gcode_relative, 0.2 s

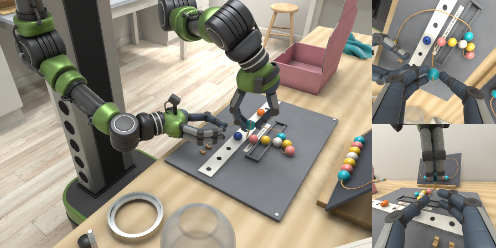R 530 -83 72, 92 38 0, 38 -92 0, 14, tips 0 -16 146, 12 15 146, -12 15 146. L 600 -59 109, 0 0 -100, 90 43 0, 17, tips 0 17 145, 12 -16 146, -12 -16 147. Base. Camera 824 -615 523, -49 65 -59, 80 60 0

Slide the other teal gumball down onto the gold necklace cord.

T1 G91 G1 X9.3 Y2.9 Z-2.4 A0.1 B-0.1 C-1.0 S14.7
T2 G91 G1 X-0.1 Y0.6 Z0.3 A0.0 B0.0 C0.0 S1.9
